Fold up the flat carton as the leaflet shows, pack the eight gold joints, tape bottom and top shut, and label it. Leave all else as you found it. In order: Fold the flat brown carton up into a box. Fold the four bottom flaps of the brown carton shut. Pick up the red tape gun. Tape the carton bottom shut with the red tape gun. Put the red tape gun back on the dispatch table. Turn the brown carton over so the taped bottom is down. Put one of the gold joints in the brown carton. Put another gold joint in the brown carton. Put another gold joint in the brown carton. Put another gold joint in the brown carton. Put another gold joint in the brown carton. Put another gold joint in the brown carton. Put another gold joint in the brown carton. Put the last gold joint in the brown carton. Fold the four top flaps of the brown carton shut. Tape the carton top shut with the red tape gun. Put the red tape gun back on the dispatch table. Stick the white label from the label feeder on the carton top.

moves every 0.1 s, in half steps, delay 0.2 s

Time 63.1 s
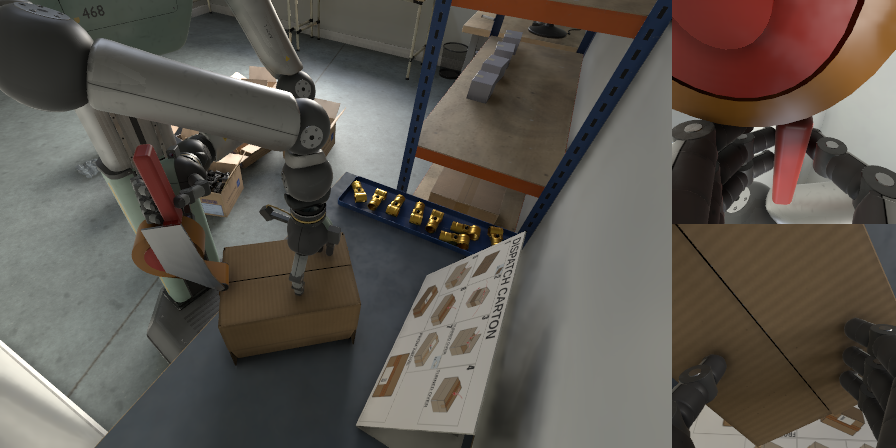C546 R492640357500600504535496594090t500445645i523553646m500553647r477553647e426537341 L441591346519468407598497521016t500522644i523488645m500488646r477488645e477600464

R527494472516588492500t500500499e478522478 L516502506t500471487i500523488m500516493
R525496462516600494500 L517500503499500503500
R522498457516602499500 L522500504499500503500
R512498456517602501500 L523500506499500503500
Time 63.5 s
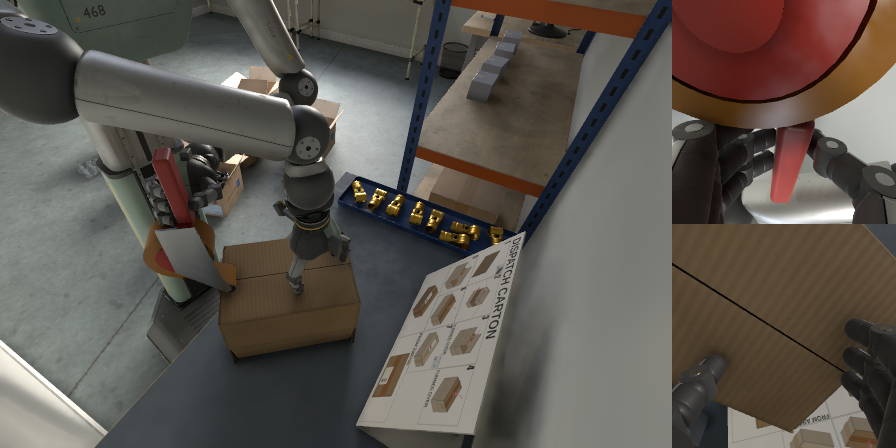C546 R498638352509599511580486558089t500446645i523553646m500553647r477553647e423541338 L446592347521468408598502521016t500522645i523489645m500488646r477488646e479599466

R503500455518602498500 L527500508
R493500454516600494500 L527500508
R486500457514594493500t500498500e444528455 L526502507
R487500473510560493500e461520471 L515502504
